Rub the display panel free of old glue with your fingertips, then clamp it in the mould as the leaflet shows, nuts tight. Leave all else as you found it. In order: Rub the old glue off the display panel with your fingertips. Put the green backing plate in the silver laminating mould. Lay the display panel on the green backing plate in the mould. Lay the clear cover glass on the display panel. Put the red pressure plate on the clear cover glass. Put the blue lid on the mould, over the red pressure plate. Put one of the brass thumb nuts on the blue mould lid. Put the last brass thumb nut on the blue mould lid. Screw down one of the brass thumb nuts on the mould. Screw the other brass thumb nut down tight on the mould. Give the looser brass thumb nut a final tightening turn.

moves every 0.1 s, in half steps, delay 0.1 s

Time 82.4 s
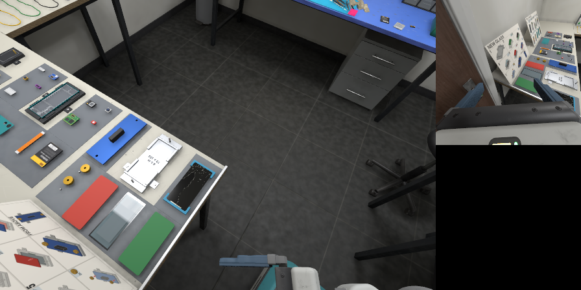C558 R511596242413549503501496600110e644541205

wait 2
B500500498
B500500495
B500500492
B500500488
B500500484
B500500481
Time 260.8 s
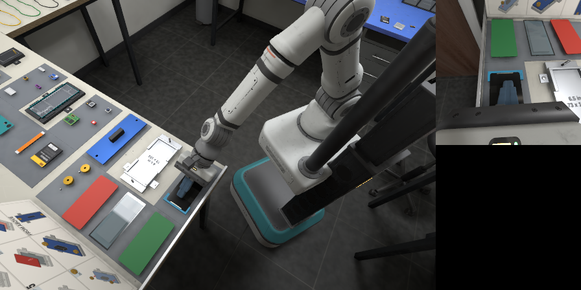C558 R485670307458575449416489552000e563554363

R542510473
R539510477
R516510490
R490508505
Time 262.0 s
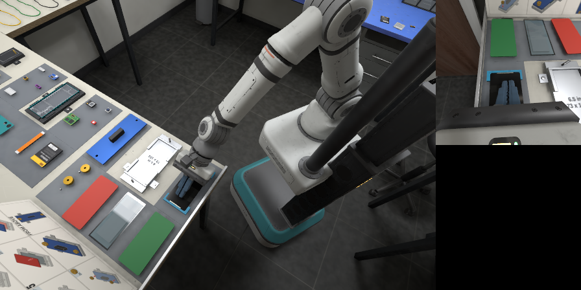C558 R483670309460575448414490551003e561555364

R481508508
R504508493
R522508484
R533508477
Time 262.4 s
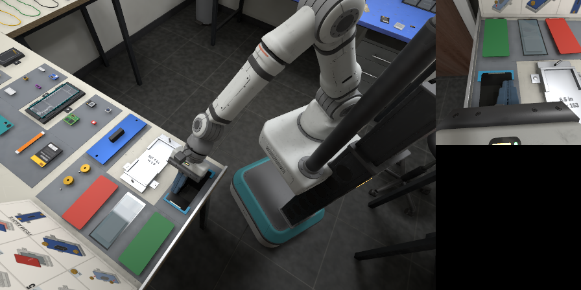C558 R480670311459575448415490552000e560556365

R537508476
R535508475
R534508477
R537508476
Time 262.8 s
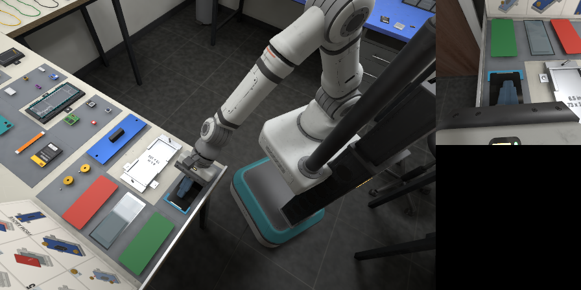C558 R485670307458575449416489552000e563554363

R534508477
R531510481
R521510486
hold
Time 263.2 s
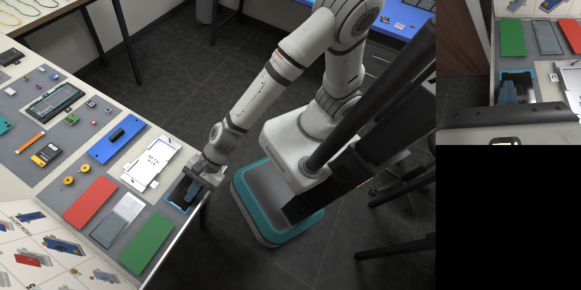C558 R491670304458575449415488552000e566553362

hold
hold
R492508504
R479508514
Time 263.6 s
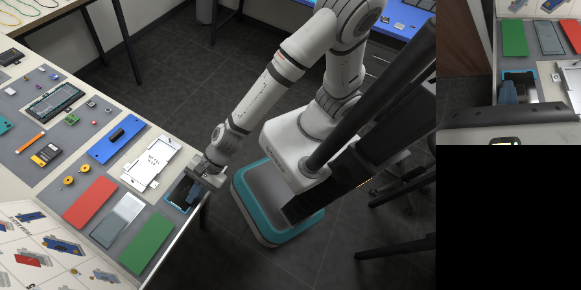C558 R492670303458575449416488552000e566553361

R464508522
R456508526
R451508529
R449508528
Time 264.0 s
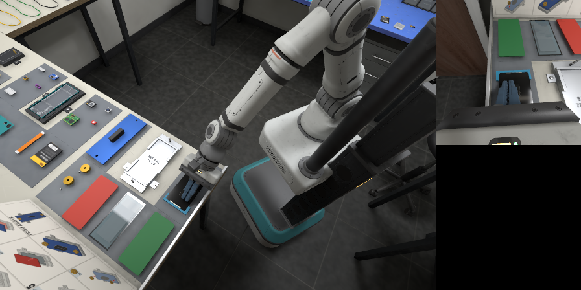C558 R488670306460575447415490551003e563554363

R449508528
R453508523
R476508509
R502508494
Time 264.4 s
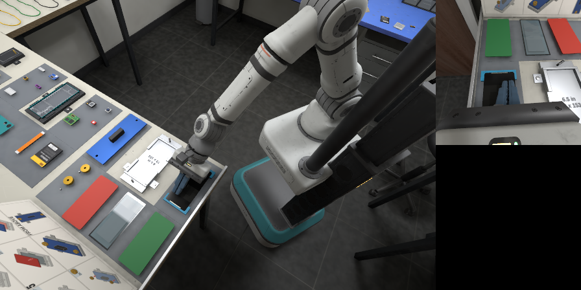C558 R480670311460575448415490551002e559556365

R520508483
R533508477
R538508474
R539508475
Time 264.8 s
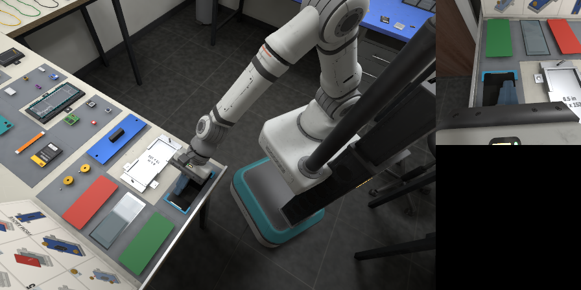C558 R482670309459575448415489552000e561555364

R539508475
R539508475
R539510475
R534510477
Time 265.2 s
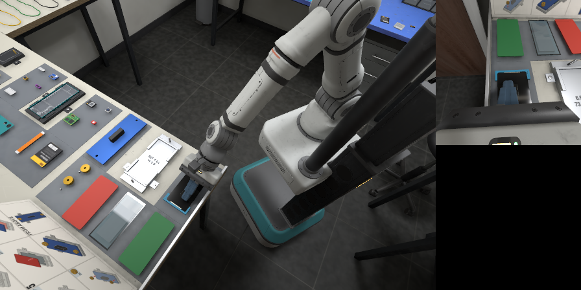C558 R489670305458575449415489552000e565553362

R513510492
R490508505
R472508516
R462508521
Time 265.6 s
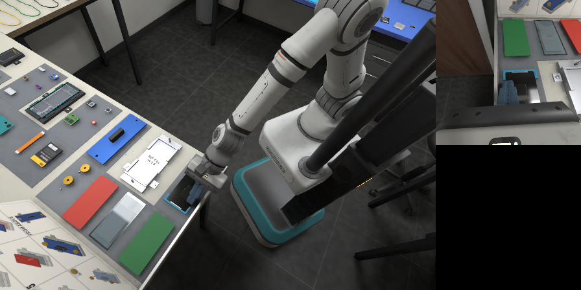C558 R492670303459575448415489552000e566553362

R457508524
R454508525
R452508527
R455508523
